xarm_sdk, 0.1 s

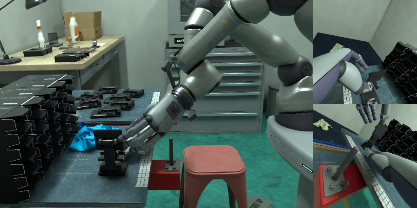R 565 -102 755, 20 11 -97, 83 50 23, 34, tips 61 114 81, 33 158 105, 6 171 109, -22 160 106. L 618 25 910, 77 -30 -57, -31 -95 8, 40, tips 16 -23 137, 25 -80 138, 6 -79 138, -14 -80 134. Camera 646 730 1225, -14 -94 -32, -99 16 -4
right.set_servo_cartesian([565.0, -102.4, 755.4, 166.6, 0.4, 121.1])
right.set_gripper_position(274)
right.move_thumb(60.7, 114.2, 81.4)
right.move_index(33.4, 158.3, 105.4)
right.move_middle(5.5, 171.2, 109.2)
right.move_ring(-22.2, 159.9, 106.1)
left.set_servo_cartesian([617.8, 25.0, 909.9, 172.1, -55.0, -11.5])
left.set_gripper_position(320)
left.move_thumb(16.2, -23.2, 136.9)
left.move_index(25.0, -79.5, 138.1)
left.move_middle(5.5, -79.3, 137.9)
left.move_ring(-14.4, -80.0, 134.0)

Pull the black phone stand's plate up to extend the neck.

right.set_servo_cartesian([558.5, -105.7, 741.4, 171.6, 0.1, 121.2])
right.set_gripper_position(153)
right.move_thumb(60.8, 114.1, 81.9)
right.move_index(32.4, 152.4, 111.9)
right.move_middle(5.5, 154.2, 125.2)
right.move_ring(-21.2, 155.8, 111.3)
left.set_servo_cartesian([623.8, 23.8, 909.9, 172.1, -55.0, -11.5])
left.set_gripper_position(240)
left.move_thumb(16.2, -28.5, 136.8)
left.move_index(24.0, -74.2, 138.1)
left.move_middle(5.5, -74.0, 137.9)
left.move_ring(-14.3, -74.6, 133.9)
